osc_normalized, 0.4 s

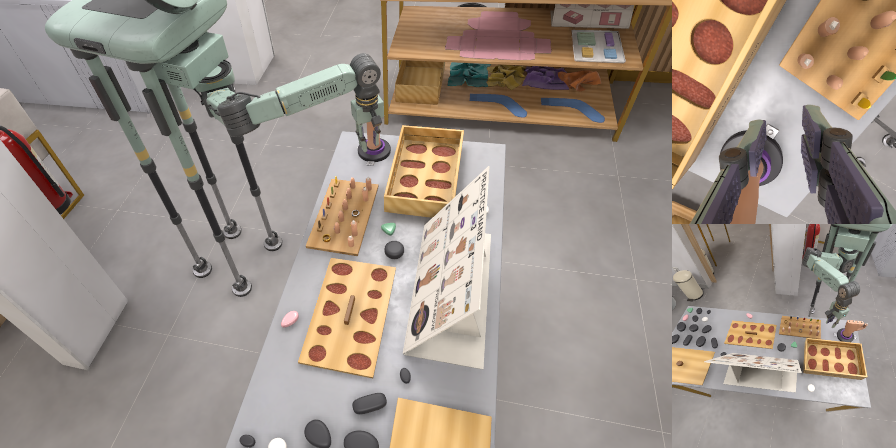R 766 16 162, 0 0 -100, -71 -71 0, 30. Base. Camera 1274 -1027 1125, -36 55 -75, 89 44 -10

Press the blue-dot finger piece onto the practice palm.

[0.065, -0.208, -0.206, 0.003, -0.001, -0.705, 0.50, 0.000, 0.000, 0.000]
